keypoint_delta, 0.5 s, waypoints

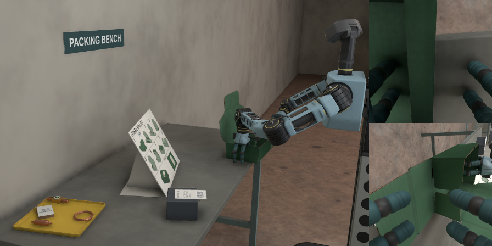R 528 635 2269, -46 47 -76, -25 -88 -39, 35, tips 19 -26 114, 19 25 116, -19 24 115, -19 -25 115. L 295 695 1947, 0 100 1, -44 1 -90, 77, tips 19 47 131, 19 -46 133, -19 -45 133, -19 47 131. Base. Camera 1493, 0 26 97, 100 -2 0

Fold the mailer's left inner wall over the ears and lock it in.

R538648529472453478484432498t500497499i500504497m500504499r500496498 L502494520492494482497506490t500500500i500497498m500494498r500500500 B500500499
